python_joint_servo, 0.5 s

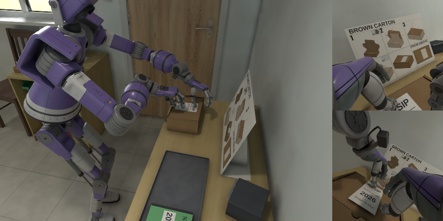R joints 71 22 -83 111 -12 -90 93, 507 18 123, 45 6 -89, 89 -14 44, 22, tips 15 28 124, 24 66 125, 6 66 126, -10 40 66. L joints 75 32 -67 75 67 -27 16, 629 37 105, 11 -44 -89, -88 37 -29, 48, tips 15 -16 125, 21 -78 125, 4 -79 125, -12 -79 121. Torso joints 470. Base. Camera 462 -975 774, -1 82 -57, 100 1 0
right.servo_j([1.231, 0.380, -1.455, 1.942, -0.204, -1.570, 1.615])
right.gripper.move(0.022)
right.move_thumb(0.015, 0.028, 0.124)
right.move_index(0.024, 0.066, 0.125)
right.move_middle(0.006, 0.066, 0.126)
right.move_ring(-0.010, 0.040, 0.066)
left.servo_j([1.317, 0.553, -1.175, 1.317, 1.176, -0.472, 0.286])
left.gripper.move(0.048)
left.move_thumb(0.015, -0.016, 0.125)
left.move_index(0.021, -0.078, 0.125)
left.move_middle(0.004, -0.079, 0.125)
left.move_ring(-0.012, -0.079, 0.121)
torso.move(0.470)
base.move(0.000, 0.000, 0.000)

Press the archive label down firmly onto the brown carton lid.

right.servo_j([1.185, 0.705, -1.423, 1.921, -0.344, -0.895, 1.811])
left.servo_j([1.307, 0.551, -1.177, 1.308, 1.176, -0.457, 0.276])
left.gripper.move(0.057)
left.move_thumb(0.012, -0.007, 0.125)
left.move_index(0.021, -0.079, 0.125)
